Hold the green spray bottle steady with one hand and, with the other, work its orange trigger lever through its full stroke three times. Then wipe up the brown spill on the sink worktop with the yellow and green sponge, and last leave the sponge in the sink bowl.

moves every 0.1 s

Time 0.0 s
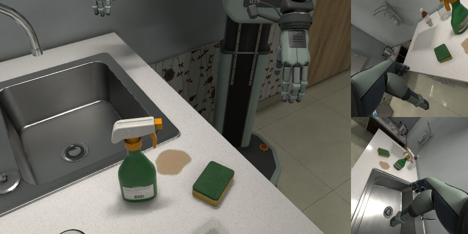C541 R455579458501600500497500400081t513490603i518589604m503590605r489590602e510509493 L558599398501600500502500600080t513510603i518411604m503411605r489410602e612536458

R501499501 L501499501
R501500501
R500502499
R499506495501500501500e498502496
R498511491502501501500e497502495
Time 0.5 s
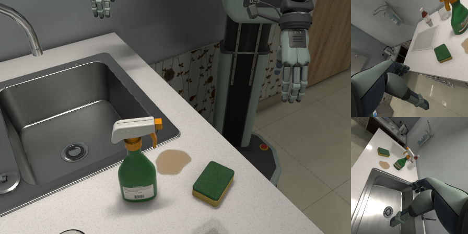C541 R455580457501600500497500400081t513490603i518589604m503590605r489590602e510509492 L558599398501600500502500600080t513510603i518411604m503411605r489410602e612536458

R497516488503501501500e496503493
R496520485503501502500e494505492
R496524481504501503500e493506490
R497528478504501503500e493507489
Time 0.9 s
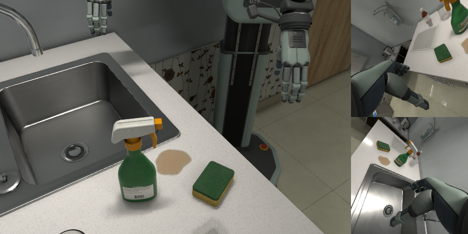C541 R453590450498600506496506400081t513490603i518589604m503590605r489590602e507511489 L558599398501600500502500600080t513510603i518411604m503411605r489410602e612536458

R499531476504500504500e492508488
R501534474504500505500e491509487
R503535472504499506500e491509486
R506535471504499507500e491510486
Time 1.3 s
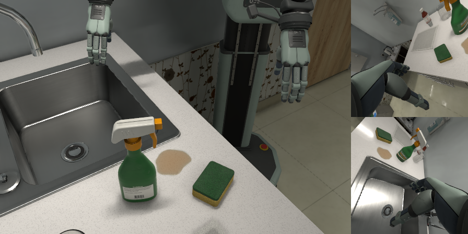C541 R452605438491599513496513401081t513490603i518589604m503590605r489590602e503514484 L558599398501600500502500600080t513510603i518411604m503411605r489410602e612536458

R510534471503499508500e492511486
R513533471501498509500e492512486
R517531470500497509500e492513486
R520527471500497509500e491513486
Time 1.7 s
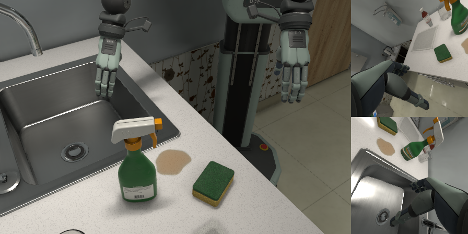C541 R456618427480597516497515401081t513490603i518589604m503590605r489590602e500519478 L558599398501600500502500600080t513510603i518411604m503411605r489410602e612536458

R522522472499497509500e492513487
R524517472498497509500e492513488
R526512475497497509500e493513489
R527507477496497509500e494512490
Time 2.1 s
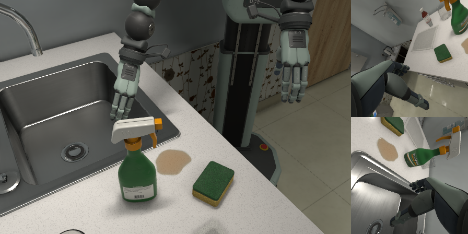C541 R467628413465593512500513401081t513490603i518589604m503590605r489590602e497524473 L558599398501600500502500600080t513510603i518411604m503411605r489410602e612536458

R526502479496497509500e494512490
R525498481496498508500e494511491
R523494484495498507500e494510492
R521492487495498506500e495509494
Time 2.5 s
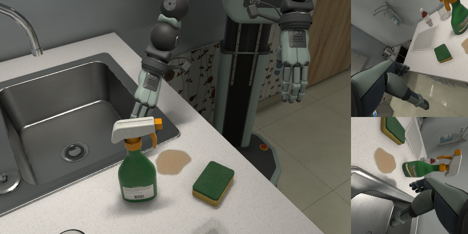C541 R477628404454589504502506400081t513490603i518589604m503590605r489590602e494528470 L558599398501600500502500600080t513510603i518411604m503411605r489410602e612536458

R518490489496499505500e496508494
R515490491496499505500e497508494
R513490493496499504500e498507495
R511492496497500503500e498506496
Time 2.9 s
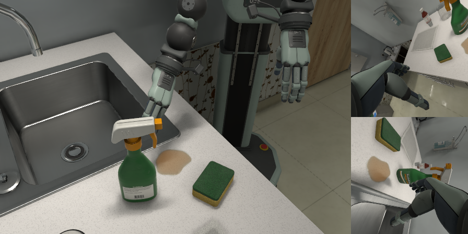C541 R484624399448585498504500400081t513490603i518589604m503590605r489590602e492530469 L558599398501600500502500600080t513510603i518411604m503411605r489410602e612536458

R507493497498500502500e499505497
R505495499e500503498
R503497500e500502498
hold
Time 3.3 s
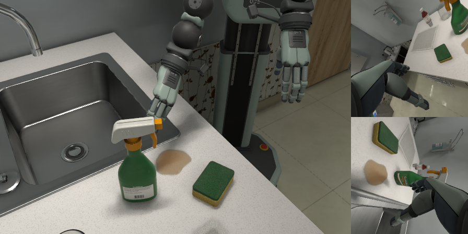C541 R485622398446584496504498400081t513490603i518589604m503590605r489590602e492531469 L558599398501600500502500600080t513510603i518411604m503411605r489410602e612536458

hold
hold
hold
hold
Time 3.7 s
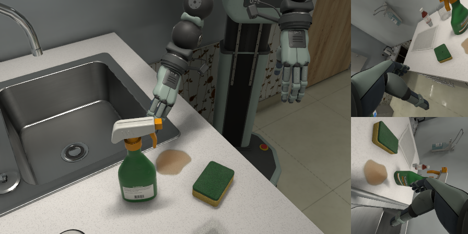C541 R485622397446584497504498400081t513490603i518589604m503590605r489590602e492531468 L558599398501600500502500600080t513510603i518411604m503411605r489410602e612536458

R502498502
hold
R502498502
hold
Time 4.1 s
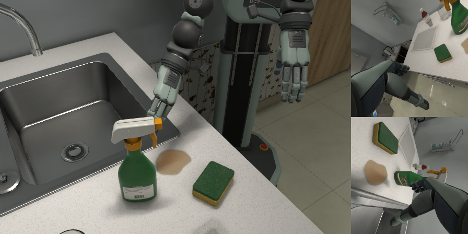C541 R486622398446584496504498400081t513490603i518589604m503590605r489590602e492531469 L558599398501600500502500600080t513510603i518411604m503411605r489410602e612536458

hold
R506501496500500503500 L504496502500502503500
R511504488500499506500 L507491503501505507500
R520508479500499510500 L512485503502507511500
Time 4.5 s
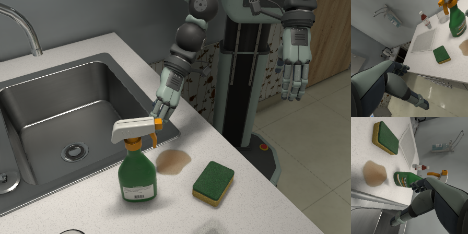C541 R487622396444583496504499400081t513490603i518589604m503590605r489590602e496532466 L558598398498600500505500600080t513510603i518411604m503411605r489410602e617535458

R526511471499499514500 L514481503503509514500
R529513468499498516500 L514479503503510516500
R526513467500498516500 L513480503503510516500
R518510465500498515500 L510482504502510514500
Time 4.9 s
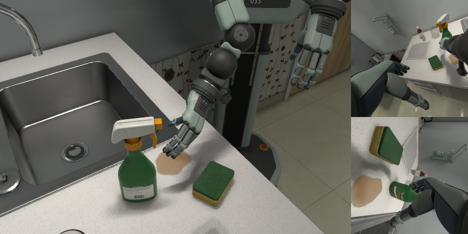C541 R498628381426567494507500400081t513490603i518589604m503590605r489590602e517546454 L563589399474596507520499598080t513510603i518411604m503411605r489410602e637536458

R511507465499498515500 L508484504502508511500
R504504468499498513500 L505489503501505508500
R500501473499499510500 L502493502501503505500
R498499484499499506500 L500497502501502502500
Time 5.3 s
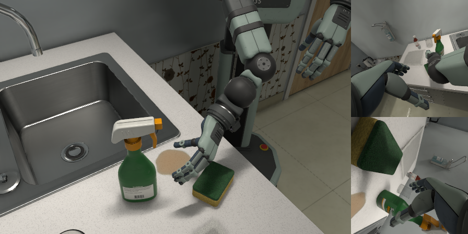C541 R501630368416553493509501400081t513490603i518589604m503590605r489590602e530564449 L566584400463592511528500596080t513510603i518411604m503411605r489410602e646539459

hold
hold
L500499502
hold
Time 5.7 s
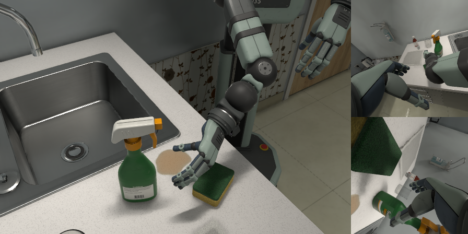C541 R501629365414550492510500400081t513490603i518589604m503590605r489590602e531566449 L566584400463592512530500595080t513510603i518411604m503411605r489410602e646539459

hold
hold
R498500502 L499499502
hold
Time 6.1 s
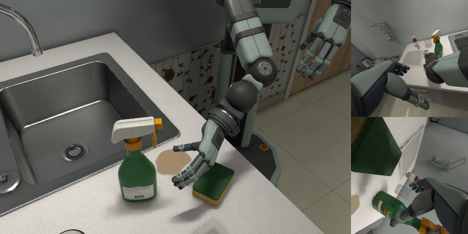C541 R501630365414550492510500400081t513490603i518589604m503590605r489590602e531566449 L566584400463592512530500596080t513510603i518411604m503411605r489410602e646539459

hold
hold
hold
R483504501t500503501i500497501m500497500r500497500
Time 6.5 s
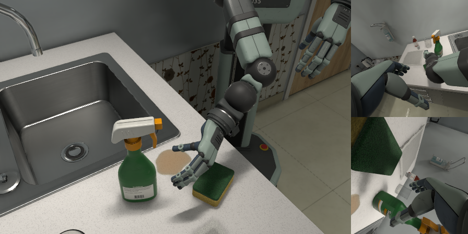C541 R500630365414550492510500400081t513490603i518589604m503590605r489590602e531565449 L566583400463592512530500595080t513510603i518411604m503411605r489410602e646539459

R467509501500499500500t500505501i500495501m500495500r500495500
R459512501m500495500r500495500
R460511501t500504500i500495500m500495500r500495500
R470509501t500505500i500495500m500495500r500495500 L500500502
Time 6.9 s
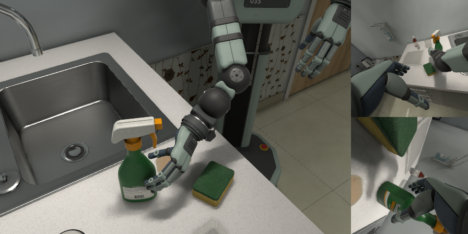C541 R487634365414550491510500401078t513494604i518584605m503585605r490585602e522567448 L566583400463592512530500595080t513510603i518411604m503411605r489410602e646539459

R481504501t500505500i500495500m500495500r500495500
R492501501t500506500i500495500m500495500r500495500
R499500502500499500500t500505500i500495500m500495500r500495500
Rt500506500i500495500m500495500r500495500
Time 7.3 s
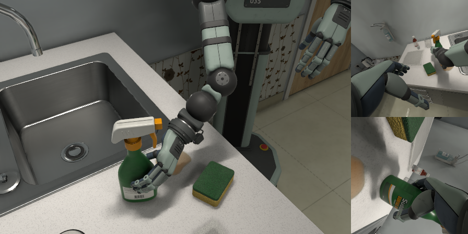C541 R480636364414550491511500401064t513501604i518577605m503578605r490578602e519567448 L566584400463592512530500596080t513510603i518411604m503411605r489410602e647539459

Rt500506500i500495500m500495500r500495500
Rt500505500i500495500m500495500r500495500
Rt500505500i500501500m500495500r500495500
Rt500505500i500502500m500495500r500495500
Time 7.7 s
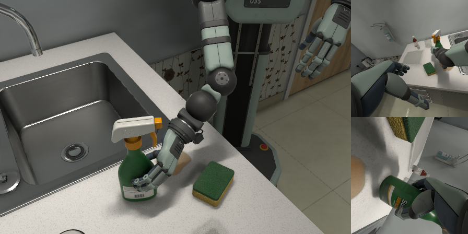C541 R480636364414550490511500401053t513507604i518573605m503573605r490572602e519567448 L566584400463592512530500596080t513510603i518411604m503411605r489410602e647539459

Rt500505500m500495500r500495500
Rt500505500m500501500r500495500
Rt500505500i500497500m500499500r500499500
Rt501517498i500490500m500495499r500498500
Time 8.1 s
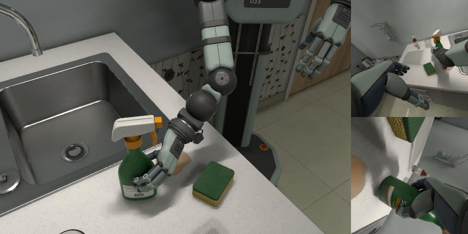C541 R480636364414550491511501401050t513510604i518575605m503571605r490570602e519567448 L566584400463592512530500595080t513510603i518411604m503411605r489410602e647539459

Rt502529493i500483499m500491498r500496499
Rt502532491i500483498m500489498r500495499
Rt502532491i499482498m500487498r500494499
Rt502532490
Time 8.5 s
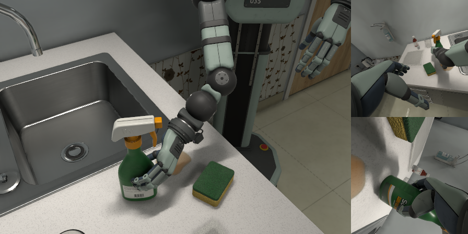C541 R480636364414550491511501401045t513513604i518570605m503571605r489570602e519567448 L566584400463592512530500595080t513510603i518411604m503411605r489410602e647539459

hold
hold
hold
hold
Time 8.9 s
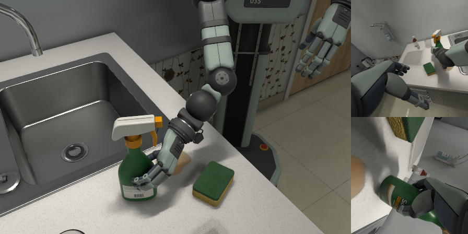C541 R480636364414550491511501401044t513513605i517570606m503570605r489570602e519567448 L566584400463592512530500595080t513510603i518411604m503411605r489410602e647539459

R503488502 L497500499501501502500
R506478504499499500500 L493501497503503504500
R511472507499497501500e498475505 L488502494506505507500
R517473513499494501500t498531490i500482497m501487497r501494500e499470507 L484502492508507510500
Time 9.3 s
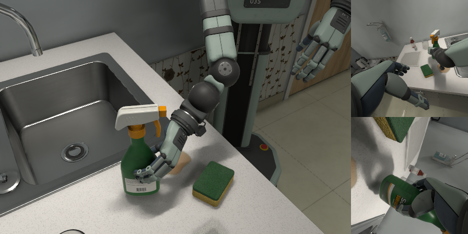C541 R482630366414550489513500401044t516514605i517571606m503570605r489569602e518560449 L562584398458589518534497594080t513510603i518411604m503411605r489410602e645541457

R524479520499490501500 L481503491508507511500
R530487527499487501500 L481504490508507511500
R534493531500485501500 L481504490508508511500
R536496533500483501500 L481504490509508511500
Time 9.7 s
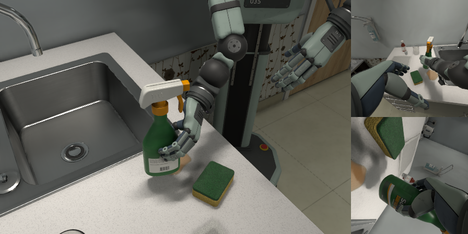C541 R495624375417549472532500405044t515513605i517570605m503569605r490569602e520544455 L554586394447578534545492589080t513510603i518411604m503411605r489410602e638549452

R537498534499483501500t497532490 L480504491509507511500
R537499535499483502500 L480505492508507511500
R537498535500483502500e508486509 L480507495508507511500
R537498534500483501500 L480509499509507511500
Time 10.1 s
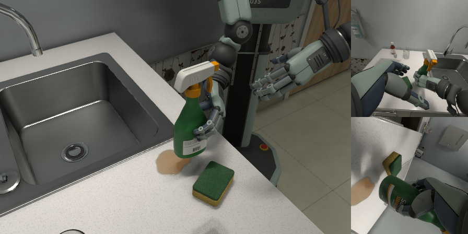C541 R511623390427547450556500417044t515513605i517570605m503569605r490569602e524535460 L544588390440562550557489582080t513510603i518411604m503411605r489410602e625557447

R532498530499485501500 L479510504509507511500
R526499525499487501500 L479512509508507511500
R519499517500491501500t497532490i500483498 L483511511507506509500
R512499511500495500500 L487509510505504507500
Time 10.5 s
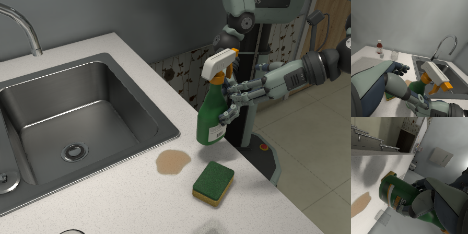C541 R523623400437545437571500430044t514513605i517570605m503569605r490569602e528532463 L535592392438546564567489574080t513510603i518411604m503411605r489410602e614567446

R506498506500498500500 L493505507502502504500
hold
L501499503500500500500
hold
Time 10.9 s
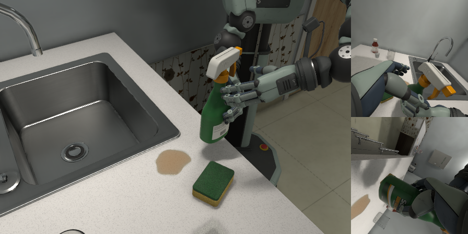C541 R524623401439546436572500431044t513513604i518570605m504570605r490569602e528532463 L533594393437542566569490572080t513510603i518411604m503411605r489410602e612569446

hold
hold
hold
L502498504
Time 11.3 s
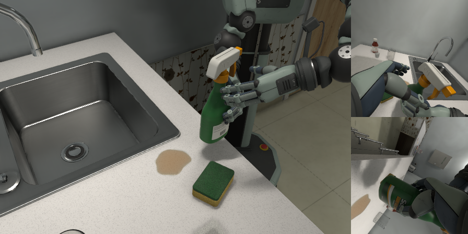C541 R524623401439546436572500431044t513513604i518570605m504570605r490569602e528532463 L533594393437542566569489572080t513510603i518411604m503411605r489410602e612569446

L502498505
L502499505
hold
hold
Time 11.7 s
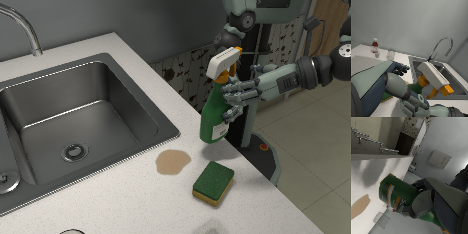C541 R524623401439546436572500431044t513513604i518570605m504570605r490569602e528532463 L534593394437542566568490572080t513510603i518411604m503411605r489410602e614569446

Rt497533490 L501499503
L499501506499500501500t500498501i500502501m500503500r500503500
L495505515496500502500t500496501i500505501m500505500r500505500
L492507521495500503500t500496501m500505500r500505500
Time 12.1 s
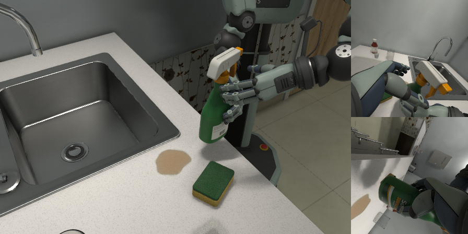C541 R524623401439546436572500431044t512513605i518569605m504570605r490569602e528532463 L533594395437542565569491572080t513509604i518412605m503412605r489411602e618570445

L489507520496500502500t500497501i500502500m500501500r500503500
L488507516t500492501i500503501m500501500
L490505511t500499500i500501500m500501500
L494503507
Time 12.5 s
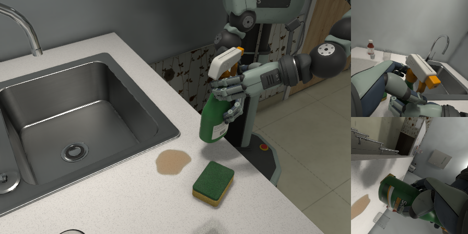C541 R524623401439546436572500431045t512512605i518569605m504570605r490570602e528532463 L528598402436544563569496572074t513503605i518416606m503415605r490415602e622572445

L498501504
Li500499500
Li500499500
hold
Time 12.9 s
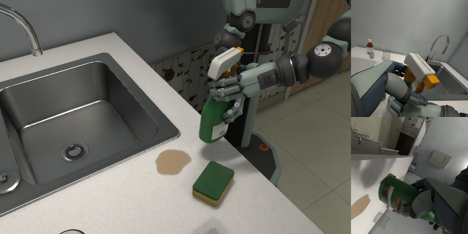C541 R524623401439546436572500431045t512512605i518569605m504570605r490570602e528532463 L527598403436544563569496572076t513505604i518416605m503416605r490415602e622573445

Rt500533490i500484498m500488498r500494499 Lt500497500i500503500m500503500r500503500
Lt500494500i500506500m500506500r500506500
Lt500491500i500509500m500509500r500509500
Lt500489500i500510500m500511500r500511500
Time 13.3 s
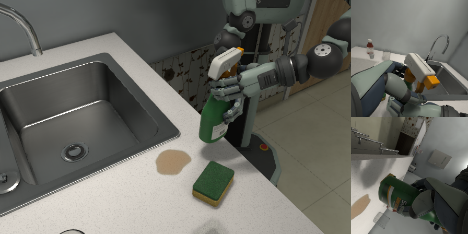C541 R524623401439546436572500431045t512513605i518569605m504570605r490570602e528532463 L527598403436544563569496572068t513501605i518421606m503420605r490419602e622573445

Lt500488500i500511500m500512500r500511500
Lt500493500i500511500m500512500r500511500
Lt500490500i500503500m500501500r500501500
Lt502477498i500507500m500503499r500502500
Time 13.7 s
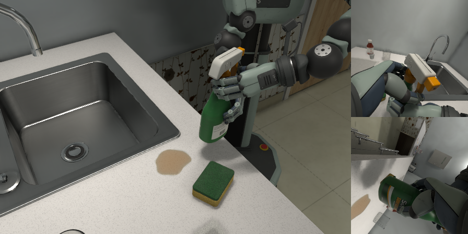C541 R524623401439546436572500431045t512513605i518569605m504570605r490570602e528532463 L527598402436544563569496572054t512497604i518430606m504429606r490429602e622573445

Rt501533490 Lt504464493i499513498m500505498r500504500
Li499516498m500508498r500505500
Lt504471492i499522496m500515497r500507500
Lt505474492i499523495m500517497r500507499
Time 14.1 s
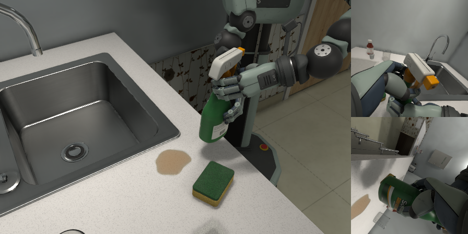C541 R524623401438546436572500431045t512513605i518569605m504570606r490570602e528532463 L527598402436544563569496572039t511482604i518431605m504429605r489428602e622573445

Lm500517497r500508499
Lr500508499
Lt506472491i500520496
Rt502533490i499484498 Lt504482496i500512498m500509499r500504500
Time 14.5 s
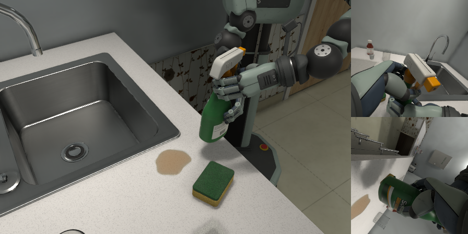C541 R524623401439546436572500431045t512513605i518569605m504570606r490570602e528532463 L527598402436545563569497572039t511484604i517434605m503432605r489430602e622573445

L502499503t501497500i500502500m500501500r500501500
L502499504t499500500i500499500m500499500r500499500
L503499504t501500500m500499500r500499500
L503499504t501497500i499501500r500499500e498504500
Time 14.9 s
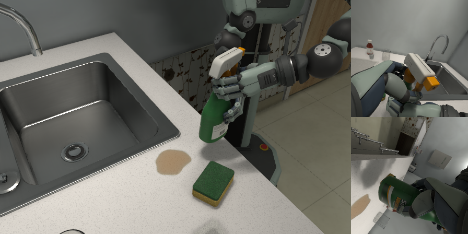C541 R524623401438546436572500431045t512513605i518570606m504570606r490570602e528532463 L527598403436544563569497572050t510492604i518430605m504428605r489427602e623573445

Li499501500m500501500
L502499503t502496500i499499500m500499500r500498500
Lt503501500i500496500m500495500r500495500
Rt503533490 Lt503504500i500493500m500492500r500493500
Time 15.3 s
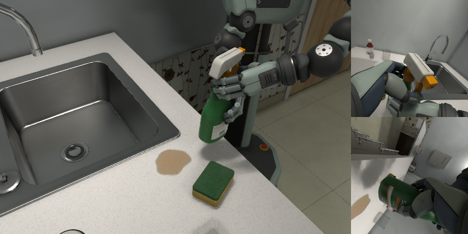C541 R524623401438546436572500431045t512513605i518570606m504570606r490570602e528532463 L528598404436544563569496572057t510494604i517426605m504424605r489423602e623574445

Lt503505501i500494500m500492500r500493500
Lt502504500i500495500m500496500r500496500
Li500499500m500501500r500500501
Li500503500m500504500r500503501
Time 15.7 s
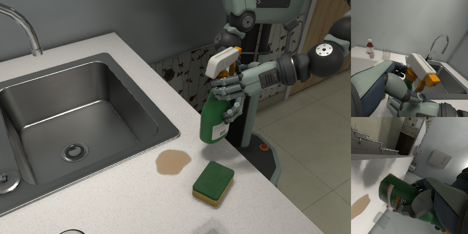C541 R524623401439546436572500431044t515512605i518570606m503569606r490569602e528532463 L528598403436544563569496572067t513499605i518419605m503418605r489417602e623574445

Lt499500500m500504500r500504500
Rt499533489 Lm500503500r500504500
Lm500502500
L500499501
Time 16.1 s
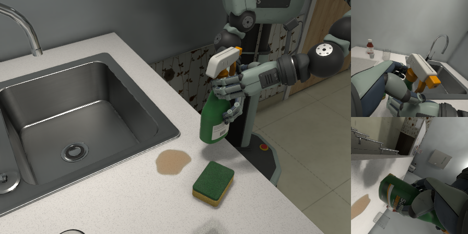C541 R524623401439546436572500431044t515513605i518570606m503569606r490569602e528532463 L528598403436544563569496572064t512499604i518423605m504422605r489422602e623574445

Rt498533489i499483497
hold
hold
Lt500497500i500503500m500503500r500502500
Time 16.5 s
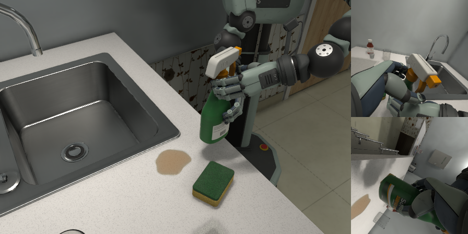C541 R524623401439546436572500431044t515513604i517570605m503569606r489569602e528532463 L528598403436544563569496572063t512499604i518423605m504422605r489422602e623574445

L500499502t500494500i500507500m500506500r500506500
Rt497533490m501488497 L499499501t500491500i500510500m500509500r500509500
L499499501t501500500i500501500m500511500r500511500
L499500501t501492500i500503500m500501500r500504500
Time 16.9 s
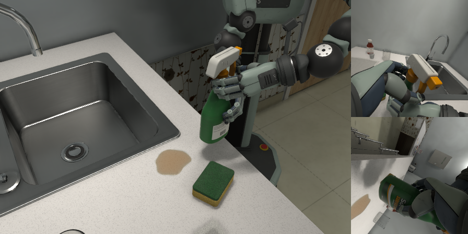C541 R524623401439546436572500431044t514513605i517570605m504569605r489569602e528532463 L527598403436544563569496572058t512498604i518427605m504428606r489429602e622574445

L499500501t501478499i500509500m500502499
Lt502464495i500517499m500504499r500503500
Lt502464493i500519498m500508498
L501499502t502469492i499523496m500513498r501506499
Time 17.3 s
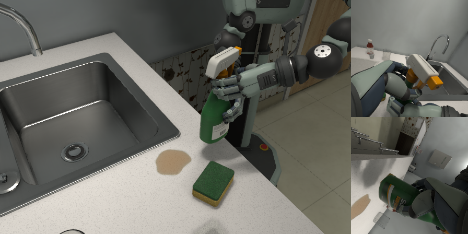C541 R524623401439546436572500431044t514512605i517569605m504569605r489569602e528532463 L527598402436544563569496572042t512484604i518429605m504429605r489430602e621574445

Lt503473492i499525495m500516497r501507499
Li499525495
Lt504472491r500507499
Lt503477494i500516497m500509498r500504500
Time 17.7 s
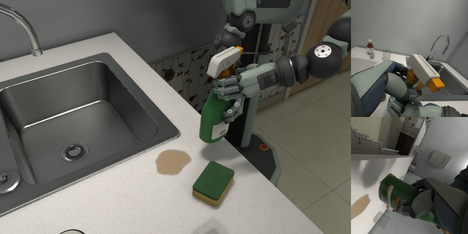C541 R524623401438546436572500431044t514512605i517569605m504569605r489569602e528532463 L527598402436544563569496573040t511486604i517434605m504433605r490433602e621574445

Rt497533490i500484498r501495500 L501499503t501491499i500505500m500503500r500501500
L502499504t500499500i500499500m500499500r500499500
Lt500499500i500498500m500498500r500498500
L502499504t501498500
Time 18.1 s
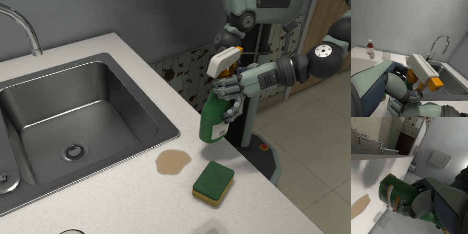C541 R524623401438546436572500431044t513512605i518569605m504569605r490569602e528532463 L527598403436544563569496573051t511493605i517429605m504429605r490430602e622574445

L502499504t501495500i500501500m500501500r500499500
L502499504t501495500i500501500m500499500r500498500
Lt501499500i500497500m500496500r500495500
L501499503t502503500i501493500m500492500r500491500
